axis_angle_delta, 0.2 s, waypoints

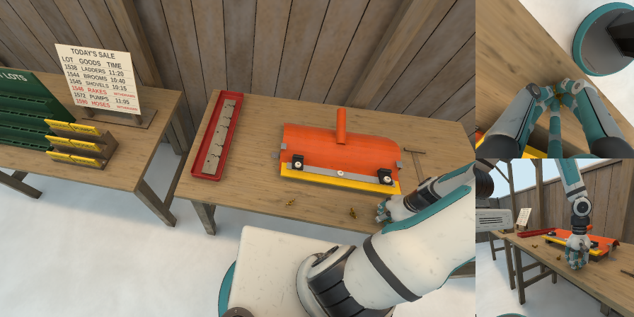R 358 -305 16, 0 0 -100, 16 99 0, 11, tips 0 -10 146, 17 -7 146, 11 16 147, -6 10 146, -8 -2 147. Base. Camera 9 198 833, 52 10 -85, 20 -98 0

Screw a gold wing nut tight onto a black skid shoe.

position: 0.0 0.0 0.0; gripper: 0.1; thumb: 0.0 1.3 -0.8; index: -1.7 0.7 -1.0; middle: -1.1 -1.6 -1.1; ring: 1.1 -1.6 -1.2; little: 1.8 0.5 -1.3
base: 0.0 0.0 0.0
